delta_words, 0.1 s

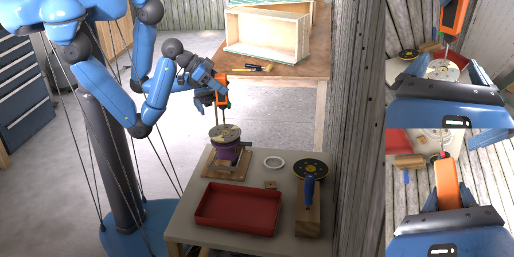R 46 577 1219, 74 67 -9, 13 0 99, 46. L 9 686 1277, 29 12 -95, -96 0 -29, 94. Base. Camera 1720, -6 51 86, 99 11 0

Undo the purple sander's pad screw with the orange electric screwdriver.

R right 1 down 2 away 1 tipaway 0 close 10 L left 15 down 8 away 4 tipaway 2 ccw 8 tipleft 1 B500500500
